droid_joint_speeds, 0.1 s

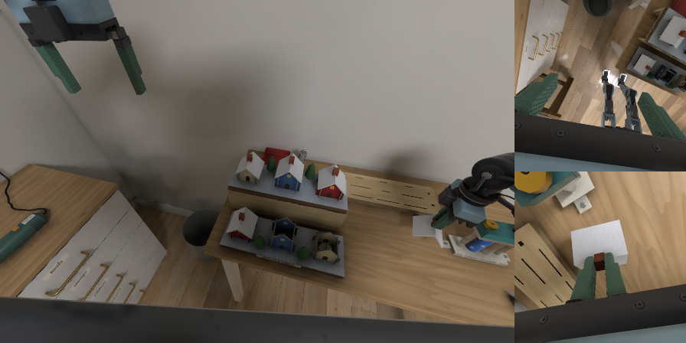R joints 110 69 -121 88 -87 65 -45, 450 -494 900, 1 -1 -100, -89 45 -1, 14. L joints -17 145 40 88 135 -87 31, 471 287 1261, 0 0 -100, 0 -100 0, 110. Torso joints 491. Base. Camera 129 4 1415, 69 3 -72, 5 -100 0

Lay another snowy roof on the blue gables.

[0.26, 0.40, 0.06, 1.03, -0.38, 0.29, 0.63, 0.92, 0.00, 0.00, 0.00, 0.00, 0.00, 0.00, 0.00, 0.00, 0.000, 0.000, 0.000, 0.00]
